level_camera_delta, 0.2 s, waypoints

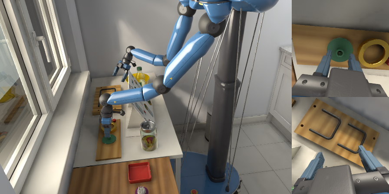R -254 753 1618, -49 84 -22, -67 -20 72, 94. L -276 855 1078, -10 99 0, -1 0 100, 46. Base. Camera 925, -3 50 86, 100 6 0

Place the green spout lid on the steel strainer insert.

R500500500499500500500 L501517500500500500500 B500500500
